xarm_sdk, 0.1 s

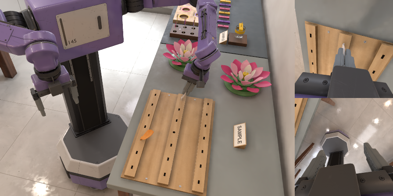R 421 -212 233, 0 0 -100, 0 -100 0, 94. L 440 289 65, -19 -19 -96, 68 68 -27, 6. Base. Camera 1058 -286 840, -60 37 -70, 52 85 1
right.set_servo_cartesian([421.2, -212.2, 233.4, -180.0, 0.0, 0.0])
right.set_gripper_position(850)
left.set_servo_cartesian([439.9, 288.8, 65.3, -164.5, -0.1, 134.8])
left.set_gripper_position(50)
base.move(0.0, 0.0, 0.0)

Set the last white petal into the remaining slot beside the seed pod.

right.set_servo_cartesian([421.2, -212.3, 233.4, -180.0, 0.0, 0.0])
left.set_servo_cartesian([440.0, 288.9, 96.5, -164.5, -0.1, 134.8])
left.set_gripper_position(4)
